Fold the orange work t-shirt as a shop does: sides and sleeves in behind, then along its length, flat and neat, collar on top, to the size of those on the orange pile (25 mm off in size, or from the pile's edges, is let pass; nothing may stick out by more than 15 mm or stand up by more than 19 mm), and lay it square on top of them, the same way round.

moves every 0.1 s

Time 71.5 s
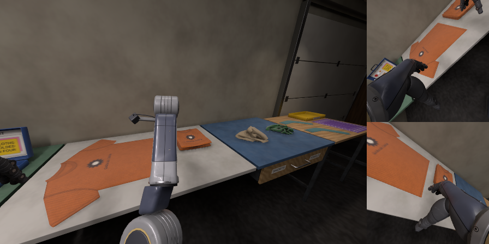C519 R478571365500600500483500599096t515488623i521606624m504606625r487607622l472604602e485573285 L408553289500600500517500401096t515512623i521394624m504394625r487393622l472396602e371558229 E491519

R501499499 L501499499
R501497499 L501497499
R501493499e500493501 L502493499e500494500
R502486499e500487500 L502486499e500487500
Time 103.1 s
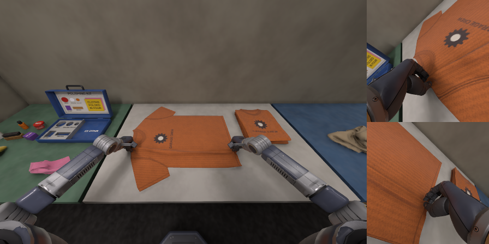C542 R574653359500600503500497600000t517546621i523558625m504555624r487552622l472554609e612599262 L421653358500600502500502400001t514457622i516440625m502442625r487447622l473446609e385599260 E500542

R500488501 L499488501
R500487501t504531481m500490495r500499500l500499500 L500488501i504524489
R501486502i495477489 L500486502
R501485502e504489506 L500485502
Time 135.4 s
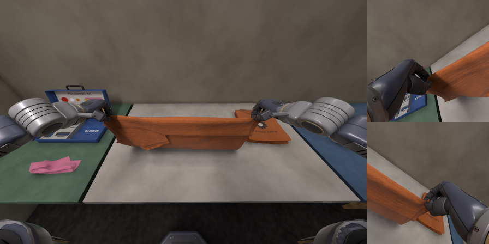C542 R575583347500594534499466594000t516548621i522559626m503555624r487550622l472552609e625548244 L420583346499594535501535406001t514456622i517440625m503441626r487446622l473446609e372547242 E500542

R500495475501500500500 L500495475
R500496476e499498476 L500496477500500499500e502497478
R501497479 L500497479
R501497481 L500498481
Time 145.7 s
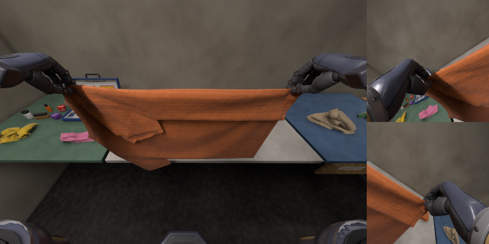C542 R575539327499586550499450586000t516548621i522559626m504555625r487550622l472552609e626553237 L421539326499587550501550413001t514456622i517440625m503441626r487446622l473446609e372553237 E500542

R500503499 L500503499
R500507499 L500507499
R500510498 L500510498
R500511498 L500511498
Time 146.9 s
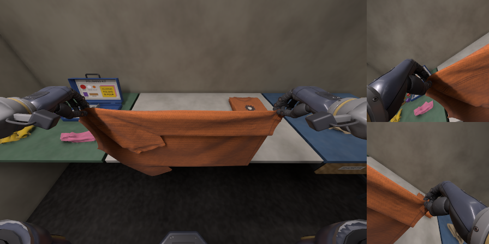C542 R575559327499586550499450586000t516548621i522559626m504555625r487550622l472552609e626570235 L421559326499587550501550413001t514456622i517440625m503441626r487446622l473446609e372568233 E500542

R501523500497500500500 L499523501497500500500e503526509
R500522501494500500500 L499523501494500500500
R499522502492500500500 L500522502493500500500
R500522503492501500500 L500522502493500500500
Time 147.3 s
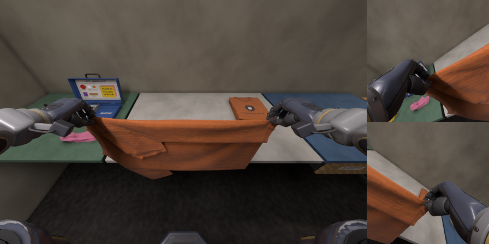C542 R575568328499590544499456590000t516548621i522559626m504555625r487550622l472552609e625575236 L421568327500590544501544410001t514456622i517440625m503441626r487446622l473446609e373576235 E500542

R501522504493501500500 L500521503493500500500
R501521504494500500500 L500521504493500500500
R500519504494500500500 L499520505494500500500
R500518505494500499500e501497506 L499518505495500500500
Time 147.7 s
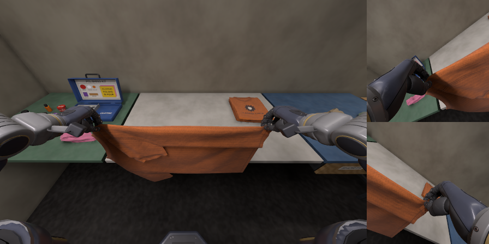C542 R575578329499594534500466594000t516548621i522559626m504555625r487550622l472552609e625577239 L421578329500594534501534406001t514456622i517440625m503441626r487446622l473446609e373578238 E500542

R500516504495500499500 L500515504495500500500
R500514503496500500500 L500513503496500500500t506466479
R501512503497500500500 L500512502497500500500e500499502
R501509502497500500500 L500510502497500500500
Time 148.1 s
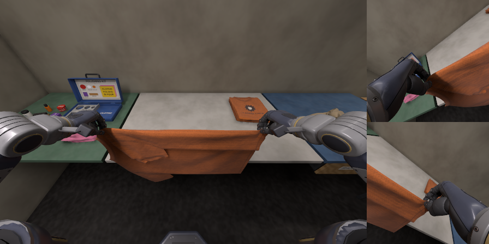C542 R575585332500596527499473596000t516548621i522559626m504555625r487550622l472552609e625577240 L421585331500596527501527404001t514456622i517440625m503441626r487446622l473446609e373578239 E500542

R500505500
L500501499
hold
hold
hold
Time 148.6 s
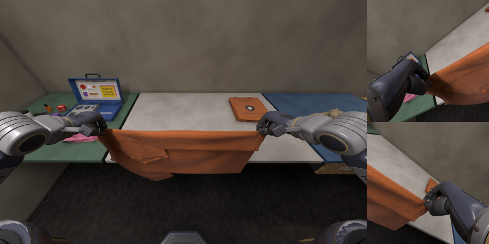C542 R575586332500597526499474597000t516548621i522559626m504555625r487550622l472552609e625577241 L421586331500597526501526403001t514456622i517440625m503441626r487446622l473446609e373578240 E500542

hold
hold
B503500500
B510500500
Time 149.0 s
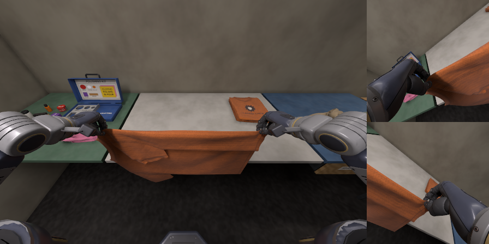C542 R575586332500596526499474596000t516548621i522559626m504555625r487550622l472552609e625577241 L421586331500596526501526404001t514456622i517440625m503441626r487446622l473446609e373578240 E500542

B520500500
B530499500
B539499500
B546499500
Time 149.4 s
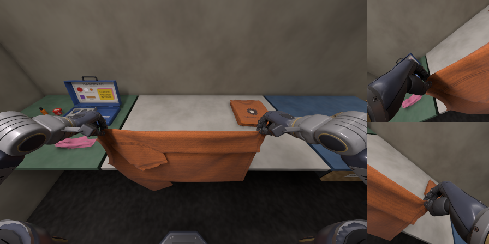C542 R575586332500596526499474596000t516548621i522559626m504555625r487550622l472552609e625577239 L421586331500596526501526404001t514456622i517440625m503441626r487446622l473446609e373578238 E500542

B552499500
B556499499
B558499499
B558499500
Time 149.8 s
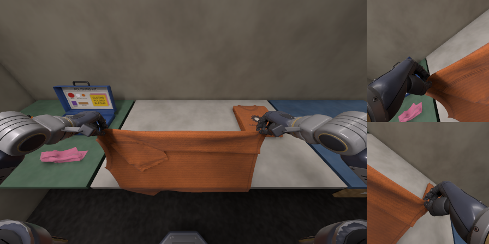C542 R575586332500597526499474597000t516548621i522559626m504555625r487550622l472552609e625577238 L421586331500597526501526403001t514456622i517440625m503441626r487446622l473446609e373578237 E500542

B557499500
B554499500
B549499500
B542499500
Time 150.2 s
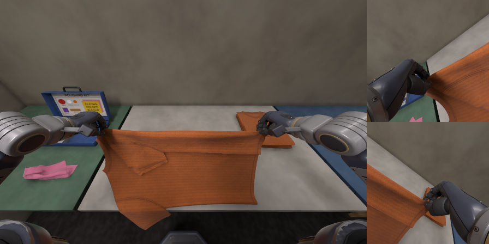C542 R575586331500597526499474597000t516548621i522559626m504555625r487550622l472552609e625577238 L421586330500597526501526403001t514456622i517440625m503441626r487446622l473446609e373578236 E500542

B534499500
B526500500
B516500500
B507500500
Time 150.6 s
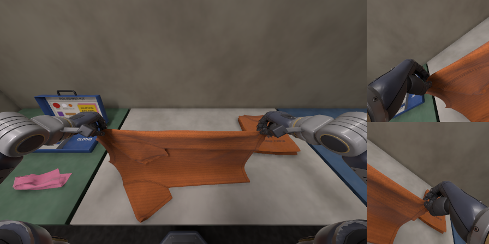C542 R575586331500597526499474597000t516548621i522559626m504555625r487550622l472552609e625577239 L421586330500597526501526403001t514456622i517440625m503441626r487446622l473446609e373578238 E500542

hold
hold
hold
hold
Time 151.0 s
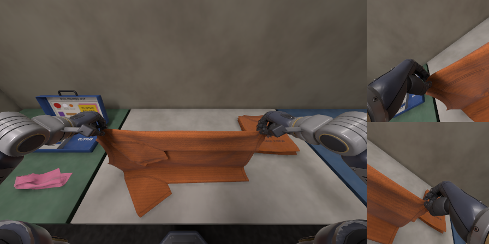C542 R575586332500596526499474596000t516548621i522559626m504555625r487550622l472552609e625577241 L421586331500596526501526404001t514456622i517440625m503441626r487446622l473446609e373578240 E500542

hold
hold
hold
hold
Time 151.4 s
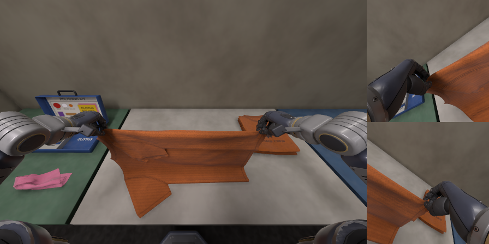C542 R575586332500597526499474597000t516548621i522559626m504555625r487550622l472552609e625577241 L421586331500597526501526403001t514456622i517440625m503441626r487446622l473446609e373578240 E500542

hold
hold
R500500500 L500500500
hold
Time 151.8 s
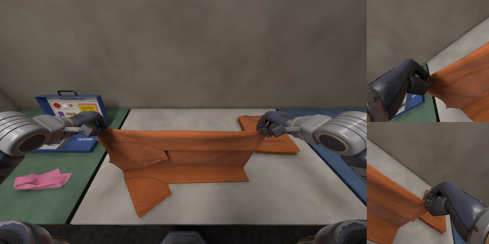C542 R575586332500597526499474597000t516548621i522559626m504555625r487550622l472552609e625577241 L421586331500596526501526404001t514456622i517440625m503441626r487446622l473446609e373578240 E500542

hold
hold
hold
hold
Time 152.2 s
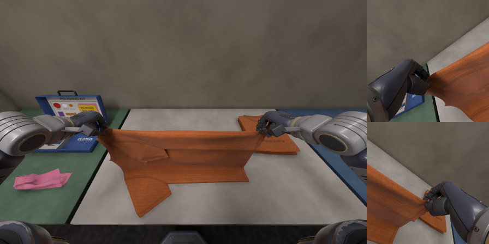C542 R575586332500597526499474597000t516548621i522559626m504555625r487550622l472552609e625577241 L421586331500596526501526404001t514456622i517440625m503441626r487446622l473446609e373578240 E500542

hold
hold
hold
hold
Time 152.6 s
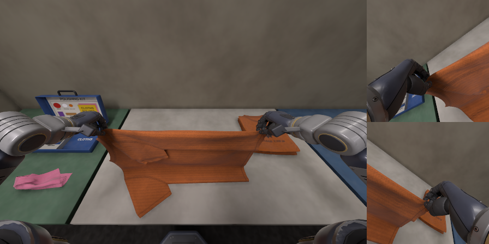C542 R575586332500597526499474597000t516548621i522559626m504555625r487550622l472552609e625577241 L421586331500596526501526404001t514456622i517440625m503441626r487446622l473446609e373578240 E500542

hold
hold
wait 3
R500501502 L500501502
R500504506 L500504506
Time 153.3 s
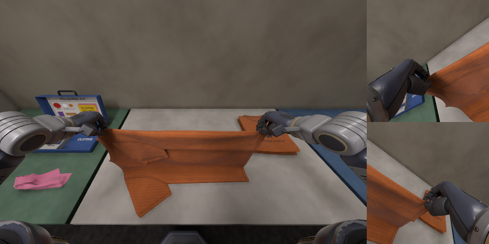C542 R575586332500597526499474597000t516548621i522559626m504555625r487550622l472552609e625577242 L421586332500596526501526404001t514456622i517440625m503441626r487446622l473446609e373578241 E500542

R500506508 L500506508
R500506509499500500500 L500506509499500500500
R500506510 L500506510
R500507511 L500506511
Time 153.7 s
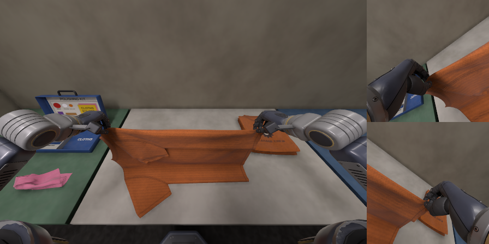C542 R575589337500597525499475597000t516548621i522559626m504555625r487550622l472552609e624578245 L421589336500597525501525403001t514456622i517440625m503441626r487446622l473446609e373579244 E500542

R500508512 L500508512500500500500
R500508513499500500500 L500509513499500500500
R500509514 L499509514
R500510515e499500511 L500510515e502500511
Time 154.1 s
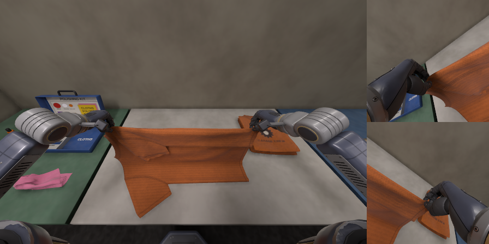C542 R575593343500597524499476597000t516548621i522559626m504555625r487550622l472552609e623580250 L421593342500597524501524403001t514456622i517440625m503441626r487446622l473446609e374581249 E500542

R500511515499500500500 L500510515499500500500
R501511515 L500511515
R500511517 L500512517
R500512518500500500500 L499513518499500500500
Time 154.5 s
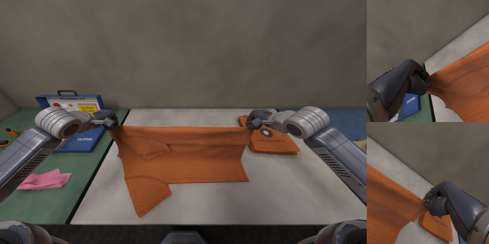C542 R575598350500597523499477597000t516548621i522559626m504555625r487550622l472552609e622581255 L421598349500597523500523403001t514456622i517440625m503441626r487446622l473446609e375582254 E500542

R500513518499500500500 L499512518
R500514518 L500513518
R501514518499501500500 L500514518499500500500
R501514519e495501515 L500514519e505501515
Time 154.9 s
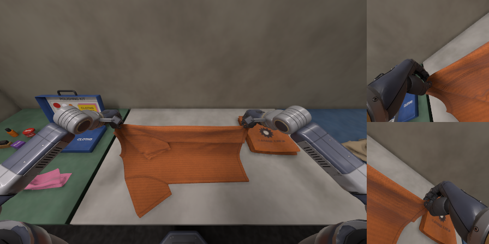C542 R575605359500598521499479598000t516548621i522559626m504555625r487550622l472552609e620583261 L421605358500598521500521402001t514456622i517440625m503441626r487446622l473446609e377584260 E500542

R500515520499500500500 L500515520499500500500e505500515
R500515520 L500515520
R500516520499500500500 L500515520499499500500
R500516520499500500500 L500516520
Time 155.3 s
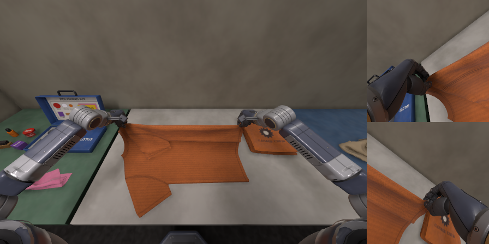C542 R575611367500598519499481598000t516548621i522559626m504555625r487550622l472552609e617584267 L421611366500598519500519402001t514456622i517440625m503441626r487446622l473446609e380585266 E500542

R500516520 L500517520499500500500
R500516520499500500500 L499517520
R500516520 L500516520
R500517520e491501516 L500516520500500500500e509501516
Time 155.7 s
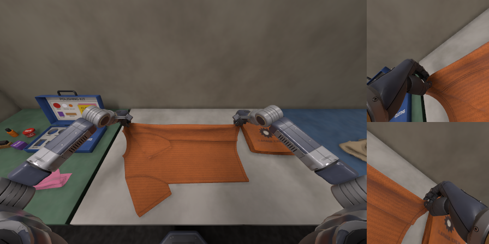C542 R575620377500599517499483599000t516548621i522559626m504555625r487550622l472552609e613586274 L421620376500598517500517402001t514456622i517440625m503441626r487446622l473446609e384587273 E500542

R501518519500500499500 L500517519499500500500
R501517519 L499518519
R500518519499500500500 L500519519
R500518519 L500518519500500500500
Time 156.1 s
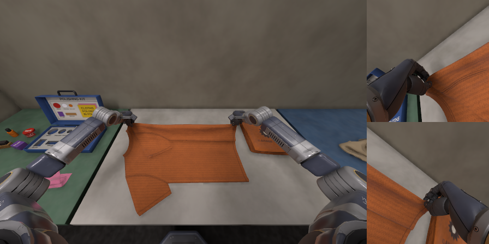C542 R575628386500599516499484599000t516548621i522559626m504555625r487550622l472552609e609587281 L421628385500599516500516401001t515456622i517440625m503441626r487446622l473446609e388588279 E500542

R500518518 L500517518499500500500
R500517518500501500500 L500517518
R500517517499501500500 L500516517
R500516516 L500516516500500500500
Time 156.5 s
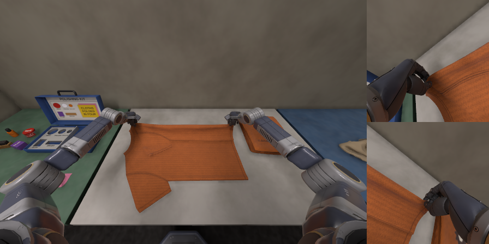C542 R575636394500599514500486599000t516548621i522559626m504555625r487550622l472552609e603589287 L421636393500599515500515401001t515456622i517440625m503441626r487446622l473446609e394590286 E500542

R500516515 L500516516499500500500e514497516
R500515515500500500500 L500515515
R500514514 L500513514
R500513513500500500500 L500513513500499500500
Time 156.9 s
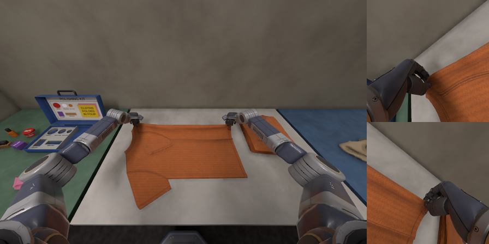C542 R575642401500599513500487599000t516548621i522559626m504555625r487550622l472552609e597590293 L421642400500599513500513401001t515456622i517440625m503441626r487446622l473446609e400589292 E500542

R500512512499500500500 L500511512
R499510511 L500510511500500500500
R500509510 L500510510
R500509509 L500509509
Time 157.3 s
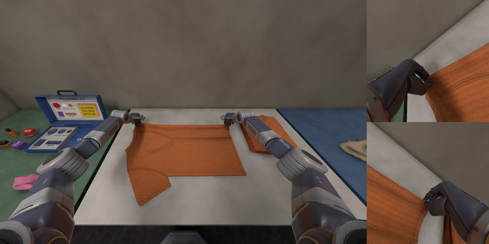C542 R575648406500599512500488599000t516548621i522559626m504555625r487550622l472552609e590590298 L421648405500599513500513401001t514456622i517440625m503441626r487446622l473446609e407590297 E500542

R500508508 L500508508
R500507507 L500507507
R500506506 L500506506
R500505506 L500505505
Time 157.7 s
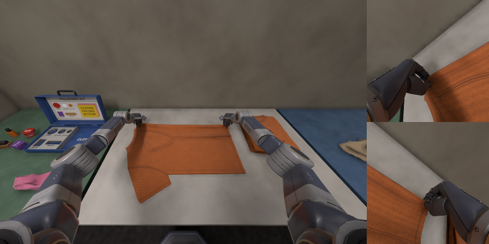C542 R575652411500599512500488599000t516548621i522559626m504555625r487550622l472552609e583590301 L421652410500599513500513401001t514456622i517440625m503441626r487446622l473446609e413590301 E500542

R500504504 L500504504
R499503503 L501503503
R499502501 L501501501
hold
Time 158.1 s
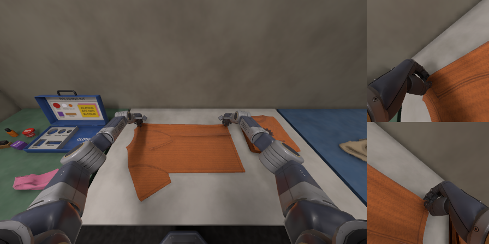C542 R575655413500599512500488599000t516548621i522559626m504555625r487550622l472552609e578589304 L421654412500599513500513401001t514456622i517440625m503441626r487446622l473446609e418589303 E500542

hold
hold
hold
R500498497
R500498496 L501499496
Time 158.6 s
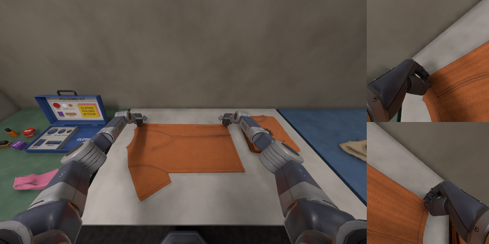C542 R575654413500599512500488599000t516548621i522559626m504555625r487550622l472552609e578589304 L421654412500599513500513401001t514456622i517440625m503441626r487446622l473446609e418589303 E500542

R500498496
hold
hold
hold
R500498498t504526484i498477490m501491496r500502500l500501500 L500497498t505469483i503522491m502511495r501500500l500499500
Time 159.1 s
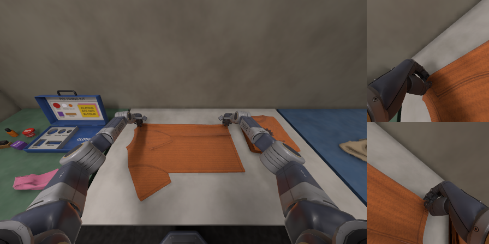C542 R575654413500599512500488599000t516548621i522559626m504555625r487550622l472552609e579590304 L421654412500599513500513401001t515456622i518440625m503441626r487446622l473446609e417590303 E500542

R500497498t501509495i498488495m501499498r500508500l499507501 Lt503486493i503511496m501504497r500495500l499494501
Rt500488502i500501498m501508500r500515501l500513500 L500497497t499508501i500499499m501496499r501492499l499489500
Rt499480504i502505499m501511501r500510500 Lt497515502i496493500m500494499r500492499l500489500
R499498497t499478503i501506499m500510501r500509500 Lt498517502i498493500m500494500r500491500
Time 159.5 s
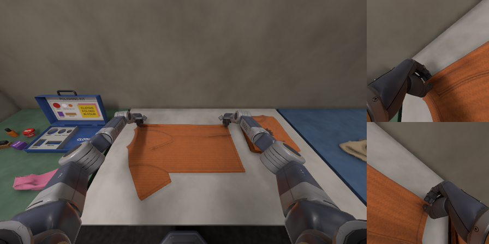C542 R575654413500599512500488599013t515535624i520563625m504563625r487563622l472564609e579590304 L421654412500599513500513401014t515466624i522437625m504436625r488438621l472435609e416589303 E500542

Rt499486502m500505501l501505500 Lt499513501l501496500
Rt500496500i501502500m500501500 Lt500504500i499498500m500499500r500497500l500498500
hold
Rl500501500 Lt500498500i500501500
Rt500501500
L501498498
R500498498t500499500m500501500r500501500l500501500 Lt500501500i500499500r500499500l500499500
